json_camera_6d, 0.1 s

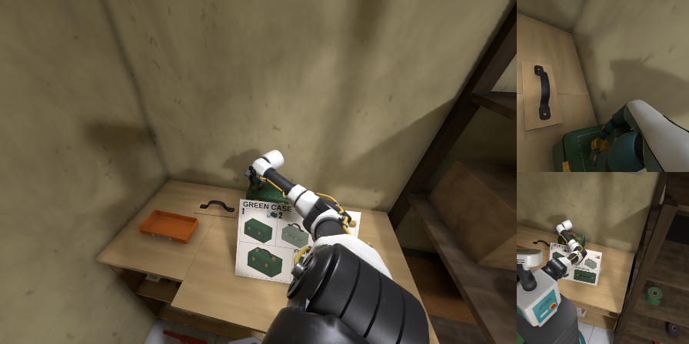R -18 66 924, 0 80 60, -57 -49 65, 6, tips 16 31 124, 15 62 126, 7 44 67, -10 41 60, -21 40 55. Base. Head -54 37. Camera 1568, 0 -80 -60
{"arm": {"position": [-0.018, 0.066, 0.924], "rotation": [-0.819, 0.348, -0.456, -0.573, -0.493, 0.654], "gripper": 0.006, "thumb": [0.016, 0.031, 0.124], "index": [0.015, 0.062, 0.126], "middle": [0.007, 0.044, 0.067], "ring": [-0.010, 0.041, 0.060], "little": [-0.021, 0.040, 0.055]}, "base": [0.000, 0.000, 0.000], "head": [-0.951, 0.641]}

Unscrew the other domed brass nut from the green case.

{"arm": {"position": [-0.020, 0.083, 0.920], "rotation": [-0.819, 0.345, -0.458, -0.574, -0.492, 0.655], "gripper": 0.000, "thumb": [0.017, 0.036, 0.123], "index": [0.017, 0.056, 0.124], "middle": [0.006, 0.044, 0.067], "ring": [-0.010, 0.041, 0.060], "little": [-0.021, 0.040, 0.055]}, "base": [0.000, 0.000, 0.000], "head": [-0.951, 0.641]}
